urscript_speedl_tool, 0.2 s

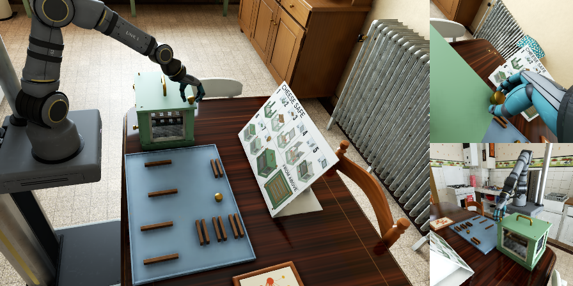R -33 665 928, -1 100 -1, 97 1 26, 31, tips 12 18 105, 18 62 106, 3 61 105. Base. Camera 889, 6 69 72, 100 -8 0

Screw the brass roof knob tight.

speedl(in_tool([-0.002, 0.000, 0.000, 0.00, 0.01, -1.09]), a=5)
rq_move(158)
set_thumb([0.000, 0.000, 0.000])
set_index([0.000, 0.000, 0.000])
set_middle([0.000, 0.000, 0.000])
set_base([0.000, 0.000, 0.00])
